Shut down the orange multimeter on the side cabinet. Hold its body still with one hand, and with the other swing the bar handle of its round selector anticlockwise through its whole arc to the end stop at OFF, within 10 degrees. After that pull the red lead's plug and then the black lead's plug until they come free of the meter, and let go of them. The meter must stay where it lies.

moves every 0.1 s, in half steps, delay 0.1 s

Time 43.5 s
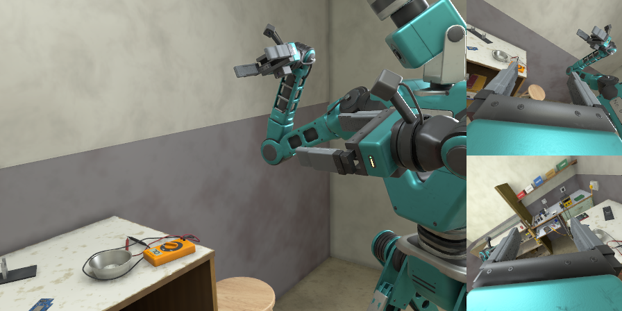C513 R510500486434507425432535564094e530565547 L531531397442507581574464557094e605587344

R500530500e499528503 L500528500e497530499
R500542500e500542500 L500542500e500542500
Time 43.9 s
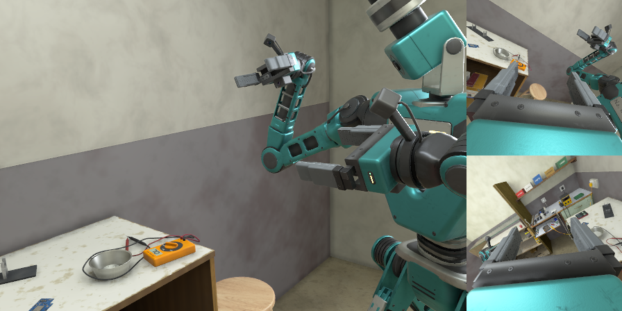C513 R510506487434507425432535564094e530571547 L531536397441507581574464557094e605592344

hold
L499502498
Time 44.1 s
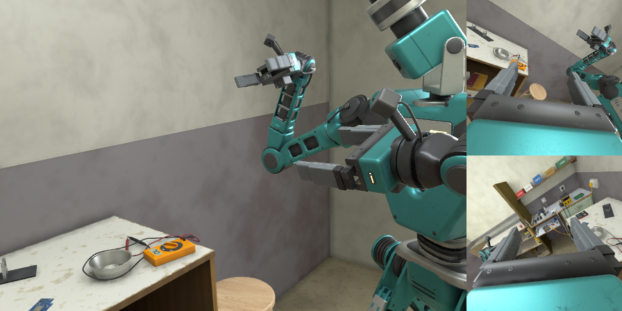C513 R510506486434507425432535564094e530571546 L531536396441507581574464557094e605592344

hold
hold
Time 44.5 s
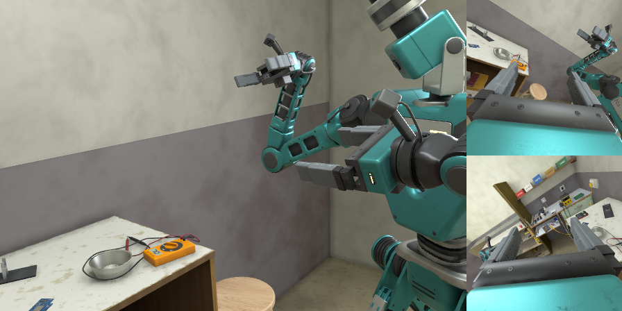C513 R510506486434507425432535564094e530571547 L531536397441507581574465557094e605592344

hold
hold
hold
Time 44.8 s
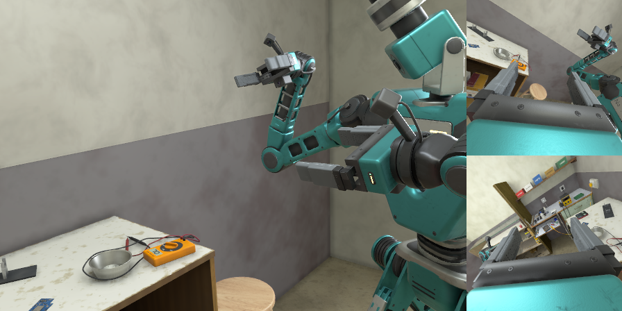C513 R510506486434507425432535564094e530571547 L531536397441507581574465557094e605592344

hold
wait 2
R490506498503502496460 L490492507499498498460
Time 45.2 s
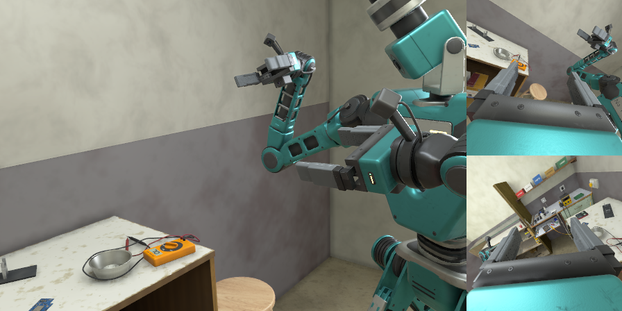C513 R510506486434507425432535564094e530571547 L531536397441507581574465557094e605592344

R476516496503506492460 L477484517497496499460
R455530493505512482460 L457482531493494499460
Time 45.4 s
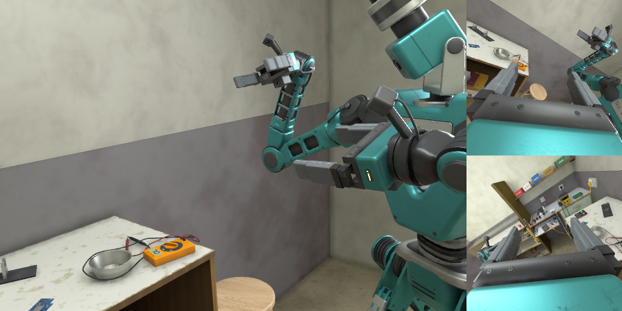C513 R508507486433509426433535565094e530571547 L529535398440508580573464558094e604591344

R436542490508516474460 L439486544489492496500
R428550487510520473460 L429496555488488497460
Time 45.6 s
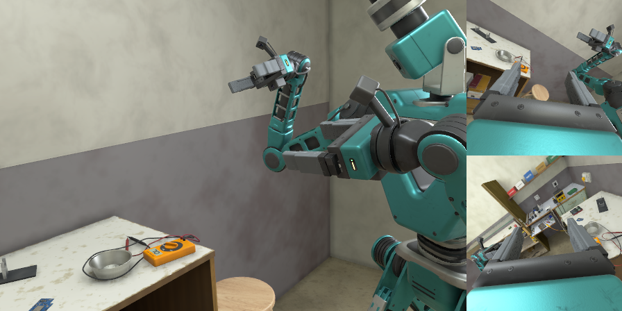C513 R502510485430516430440539569079e531570548 L524533402439511578572466561080e599588343

R429556489511522471460 L428506563488488497460e423478525
R433558489512522468460 L430516568487488495460
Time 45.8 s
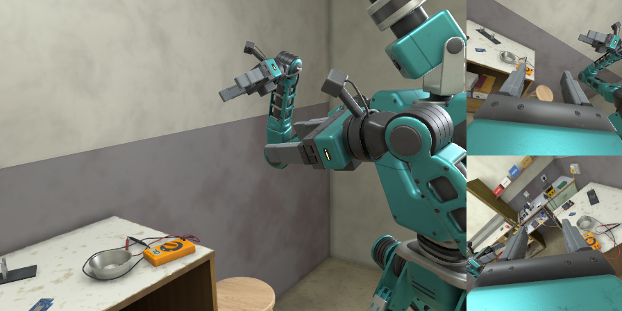C513 R494516483427527437450542575061e532568551 L516533408436516575568468566062e590584344

R436560490512522468464e495454518 L437526574487486495460
R442560490512524468500e485456505 L446532578487486495460
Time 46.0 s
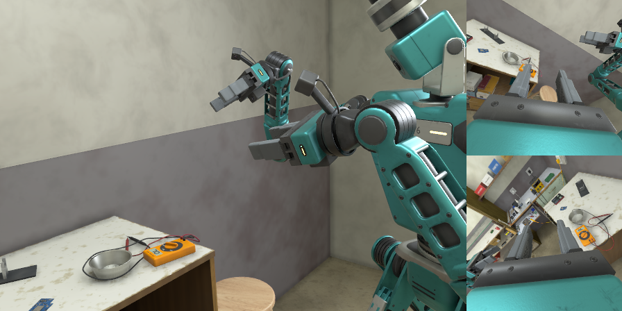C513 R486523482426539444462544581043e533563554 L508535416433521571565470570044e582582347

R446558492512524468500e473462490 L451536580487486495461
R451554494512522468500 L458542584485486496500
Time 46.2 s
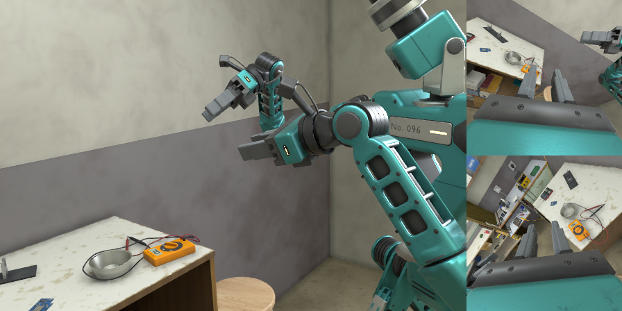C513 R480530481427550453475544586025e531559555 L502539425430526566560473575026e575581352

R457550494510522469500 L464544588482484495500
R461548492510522469500 L471544589482484495500
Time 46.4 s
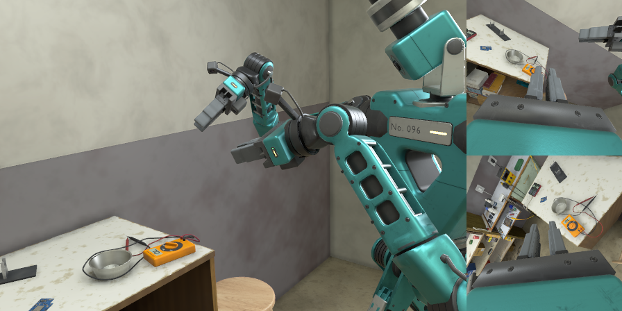C513 R475536481431561461488543590021e527556552 L498544435427531561556477580008e569581359

R465548492512522468500e463478464 L475544589482484495500
R470546492513524467500e469466471 L475544589481482493500
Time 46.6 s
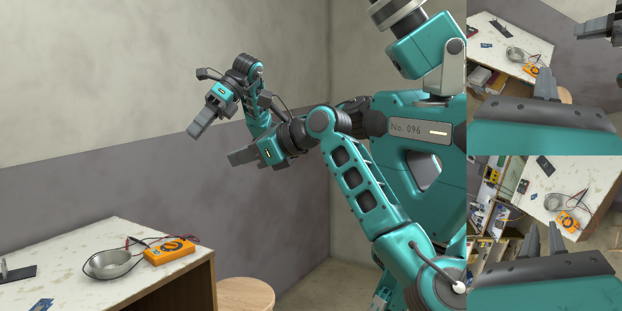C513 R471541480436571470501540592021e522555547 L495548444424536554550481584000e564580366

R475542494512524468500e472468469 L475540587481482493500
R478540490510522469500e474468468 L469536585480482494500e456452571
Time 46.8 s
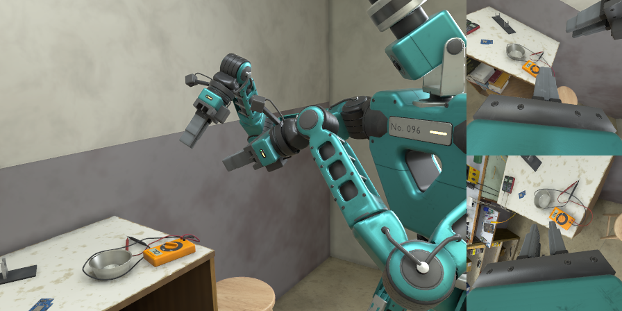C513 R467546479443580479514534593021e519551544 L492553454421542545544486589000e559578376

R478542490510518469500e475468470 L464534583480482494500e449424557
R476550491510514469500e481474474 L456536571484486494500e456416547
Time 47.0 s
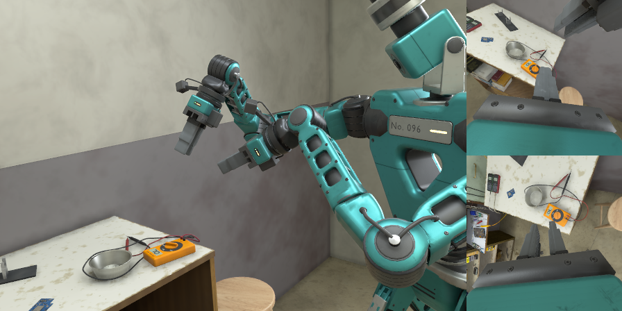C513 R465551478452587487526528592021e516548540 L488557464419547536537493592000e555573384

R474556492507510472500e486480480 L452540558489490496500e469424541
R472558493504504476500e490488483 L452546538494494496500e480444529
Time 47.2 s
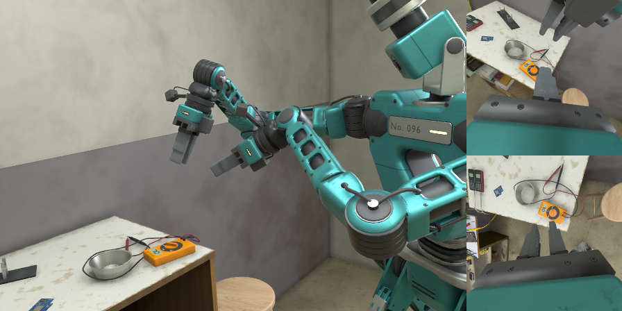C513 R463555477460591491532523592021e513545537 L484560470419550531533497594000e550564390

R473554495504500480500 L454546524497498499500e489462519
R480542496502500486500 L466536512e493472508
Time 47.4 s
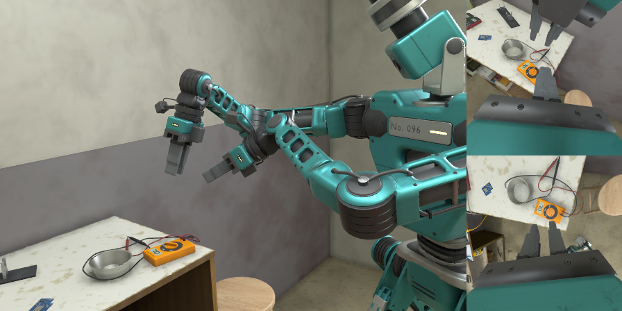C513 R459563476471595494536517592021e512543535 L478566475418551526530500595000e547557393

R488528497503500492500 L478524506e496486506
L490512502e499496503
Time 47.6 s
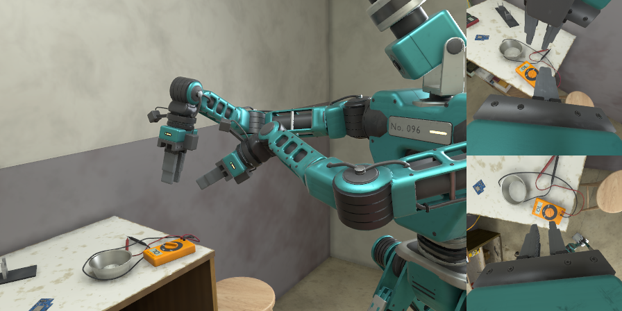C513 R457567476475597495537514592021e511544532 L474570476418551526530500595000e547554395

R500504500
hold
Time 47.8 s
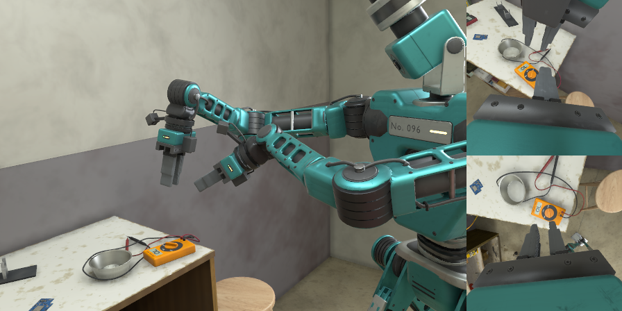C513 R456568476476597496537513592021e511544531 L473571477418551527531500595000e547553395

R500500500499500498500
hold
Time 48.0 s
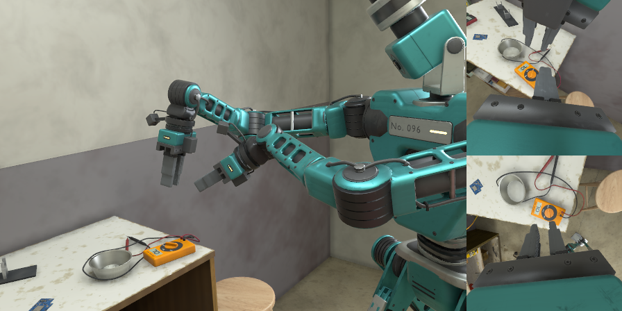C513 R457568476476597496537513592021e511544532 L473571477418551527531500595000e546553395

hold
L500502500
R500508500e501508502 L500508500e499508503
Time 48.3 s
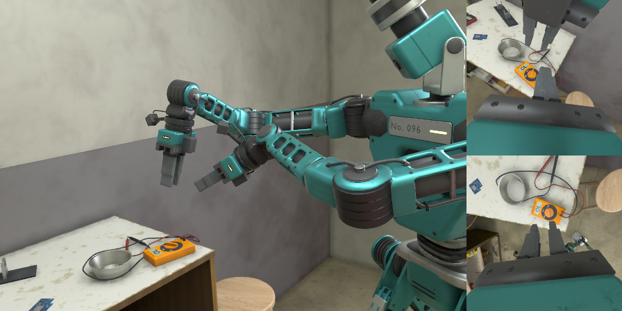C513 R457568476477597496537513592021e511544531 L473571477418551527531500595000e547553395

R500522500e501522502 L500522500e499522503
R498536501e501536502 L500536500e500536500
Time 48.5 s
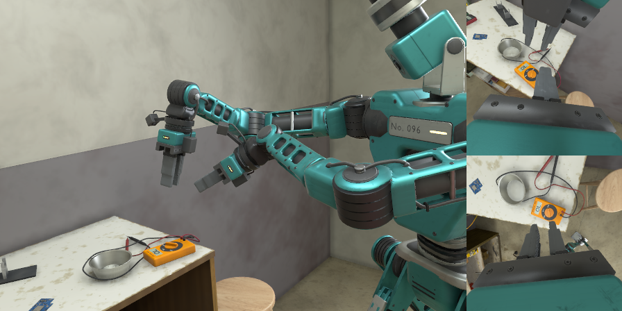C513 R457569476476597496537513592021e511545532 L474571477418551527531500595000e547554395

R498548501e501544502 L500548500e501544502
R500548500e502544504 L500548500e501542502
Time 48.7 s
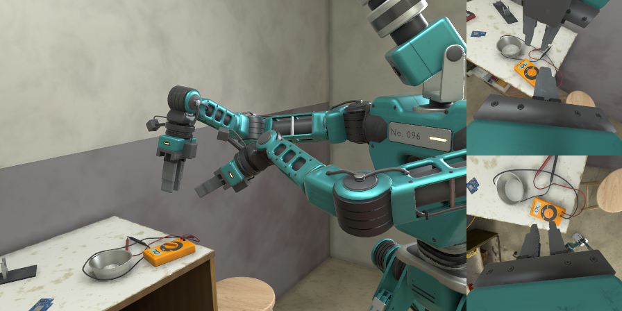C513 R457572476476597496537513592021e511549532 L473574477418551527531500595000e547558395

R500540500e501538502 L500540500e500536500
R500534500e501536502 L499536498e500536500
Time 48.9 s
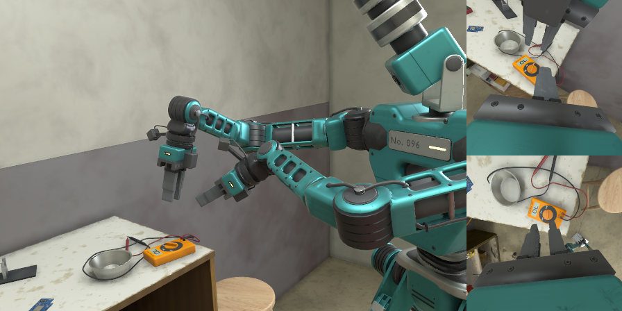C513 R456579476477597496537513592021e511554532 L474581477418551527531500595000e547563395

R500534500e501536502 L500534500e501536502
R500532500e501532502 L500532500e499532503
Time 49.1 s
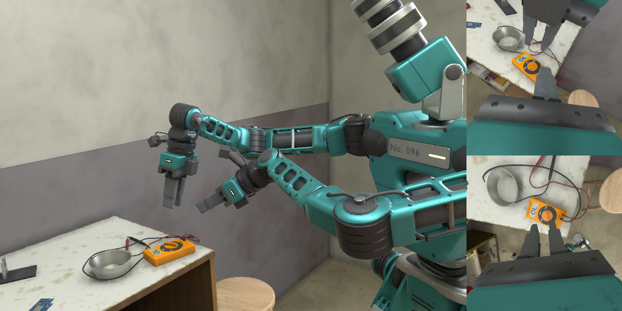C513 R456582476477597496537513592021e511558532 L474584477418551527531500595000e547567395

R502530499e500532500 L500530500e498530501
R500532500e500536500 L500532500e498534501
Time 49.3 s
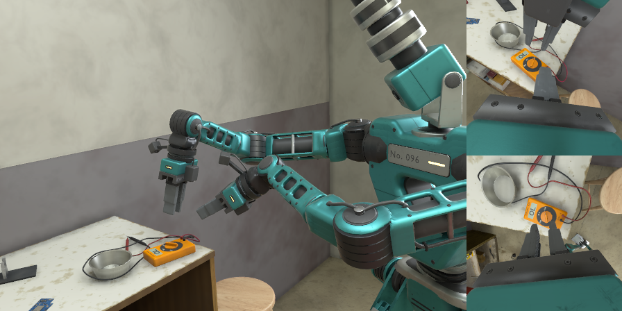C513 R456586476477597496537513592021e511562532 L473589477418551527531500595000e547571395

R500534500e500538500 L500534500e499536503
R500528500e499534498 L500528500e499532503
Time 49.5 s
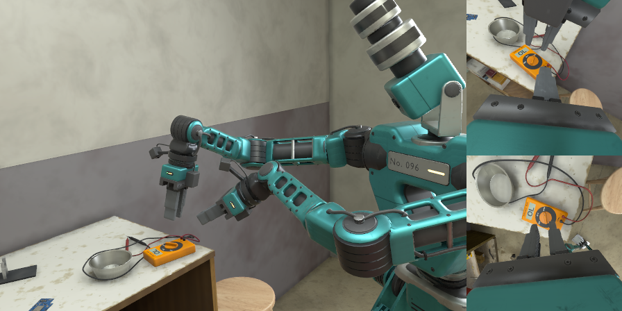C513 R457590476476597496537513592021e511566532 L473593477418551527531500595000e547575395

R500514500e499520498 L500514500e498518501
hold
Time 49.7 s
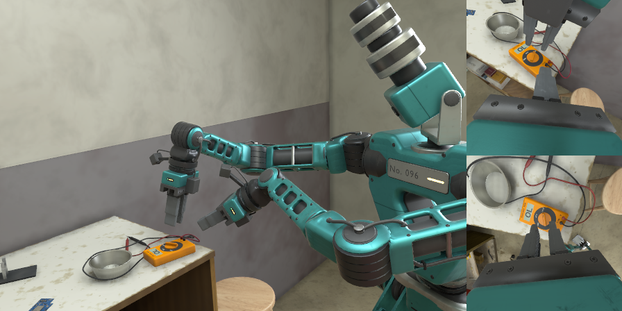C513 R457594476477597496537513592021e511569532 L473596477418551527531500595000e547579395

hold
hold
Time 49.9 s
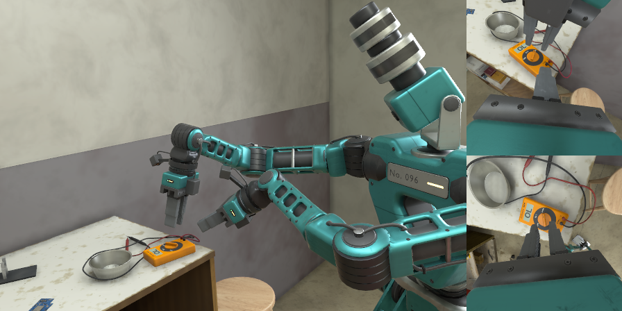C513 R456594476476597496537513592021e511570531 L473596477418551527531500595000e546579395

hold
R499506498501500497500 L492506502501498502500
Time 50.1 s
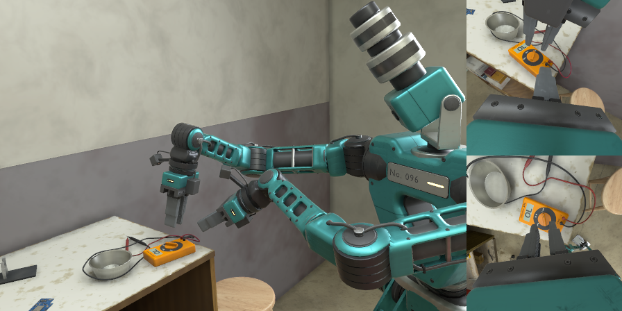C513 R457594476477597496537513592021e511570531 L473596477418551527531500595000e546579395

R497512499501500493500 L484512503503498505500e498496505
R495520498502500486500 L472522506502500510500e498490505
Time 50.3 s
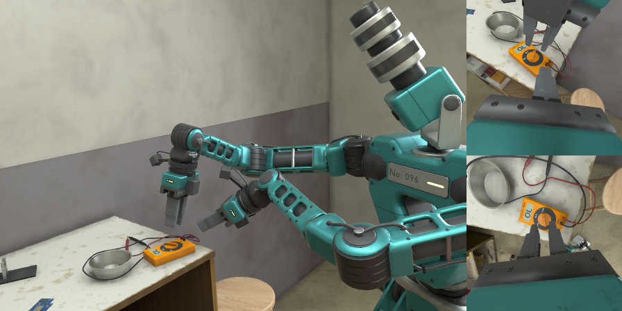C513 R456594476477597496537513592021e511570531 L473596477418551527531500595000e547579395

R494526496504500480500e488492475 L461526507504500514500e499492512
R494532496505500478500e487484473 L466528507503500512500e500496513
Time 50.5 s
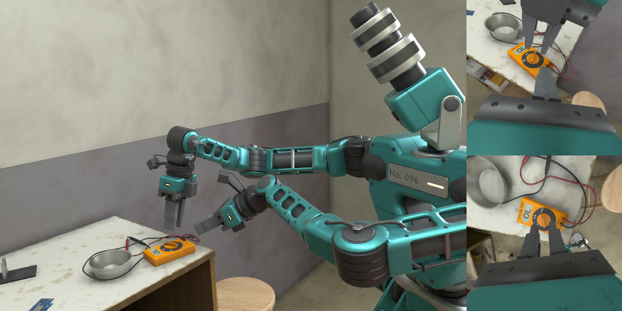C513 R456596476480598496538511592021e510571529 L471598477417548526530499595000e546578396

R494532496505500478500e489486472 L478528504502500508500e502508510
R495528498503500483500e492490479 L489526501e503510505
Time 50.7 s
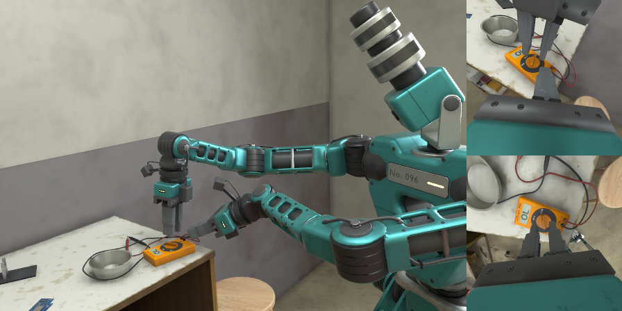C513 R455600475491600499538505592021e508569526 L466602478414543527530500595000e546578398

R497522499500500491500e495496489 L499524498501500502500
R498518501e500502500 L501522497
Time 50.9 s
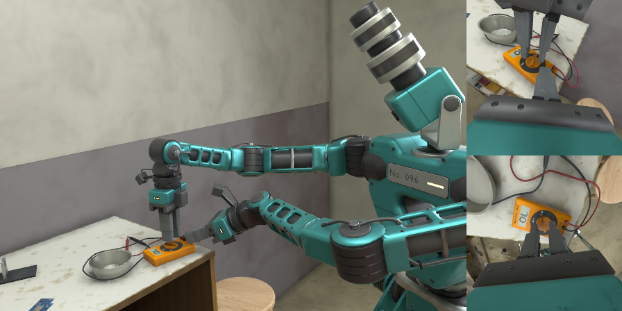C513 R455603475498600500539501592021e507568523 L464605478413541527530500595000e546579398

R497516499500500500480 L500524496
R498512501 L500526496
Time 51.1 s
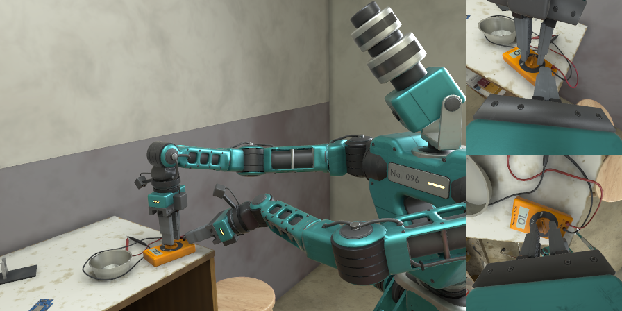C513 R455605475500600500539500592021e507568523 L465605479412539528530500595000e547579398

R498508501
R498506501 L498526496
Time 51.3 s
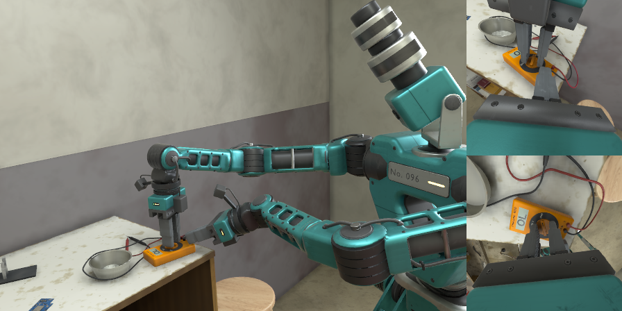C513 R455606475499600500539500592018e507568523 L465605478412538528530500595000e547580398

hold
R498504501
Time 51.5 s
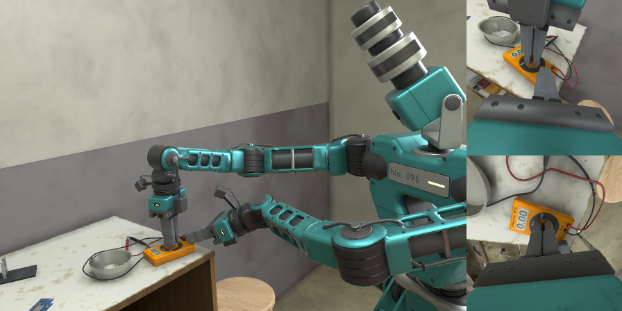C513 R455606475499600500539501592006e507568523 L465605478412538528530500595000e547580398

hold
hold
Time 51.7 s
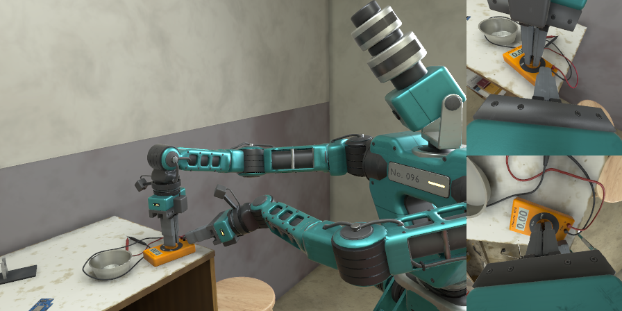C513 R455606475499600500539501592006e507568523 L465605478412538528530500595000e547580398

hold
R498508501502494499500 L498524496
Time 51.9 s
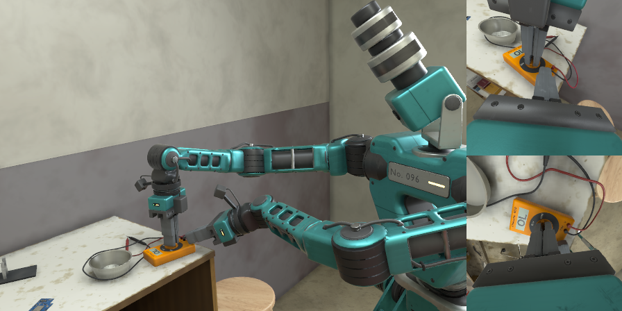C513 R455606475499600500539501592006e507568523 L465605478412538528530500595000e547580398

R498510501502486499500 L498522496
R498512501502476499500
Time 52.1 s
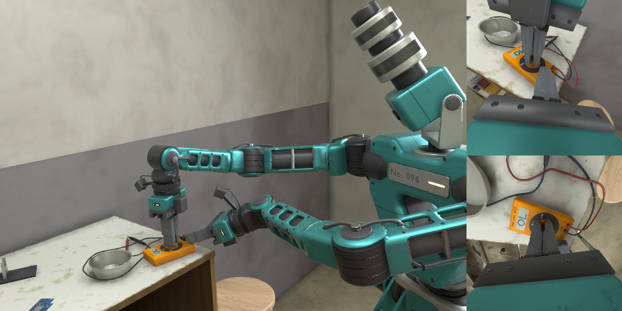C513 R455606475499600500537500593006e507568523 L465605479412538528530500595000e547580398

R498514501502466499500
R498514501502456499500
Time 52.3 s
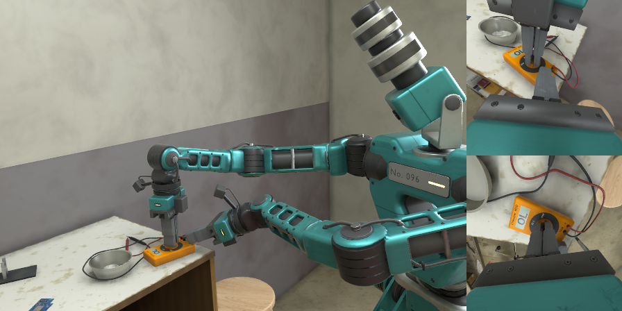C513 R455606475499600500529500596006e507568523 L465605478412538528530500595000e547580398

R498514501502444499500
R498514501502436499500
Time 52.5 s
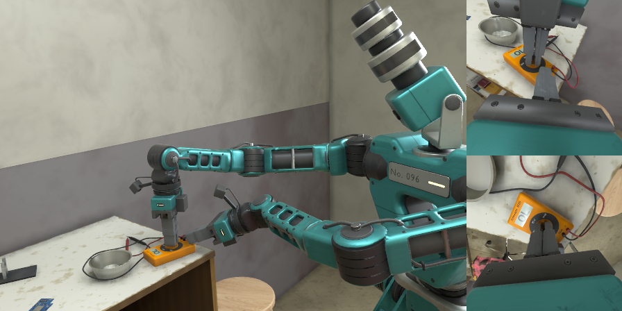C513 R455606475499600500518500598006e507568523 L465605478412538528530500595000e547580398

R498514501502432499500
R498514501502430499500
